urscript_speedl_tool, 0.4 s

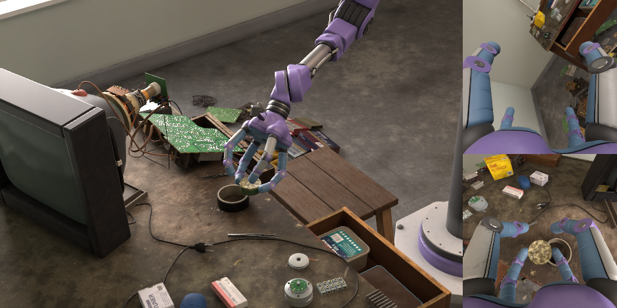R -46 1096 1455, -46 57 -68, -36 58 73, 72, tips 0 -45 177, 43 0 177, 3 47 178, -47 -3 178. L 681 1016 1227, -79 32 -52, -46 26 85, 195, tips 0 110 179, 110 0 179, 0 -110 179, -110 0 179. Camera 1198, -4 57 82, 100 8 0

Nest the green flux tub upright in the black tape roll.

speedl(in_tool([0.073, 0.070, 0.015, 0.00, -0.01, -0.01]), a=5) # right
rq_move(180) # right
set_thumb([0.000, 0.000, 0.000]) # right
set_index([0.000, 0.000, 0.000]) # right
set_middle([0.000, 0.000, 0.000]) # right
set_ring([0.000, 0.000, 0.000]) # right
speedl(in_tool([0.000, 0.000, 0.000, 0.00, 0.00, 0.00]), a=5) # left
rq_move(0) # left
set_thumb([0.000, 0.000, 0.000]) # left
set_index([0.000, 0.000, 0.000]) # left
set_middle([0.000, 0.000, 0.000]) # left
set_ring([0.000, 0.000, 0.000]) # left
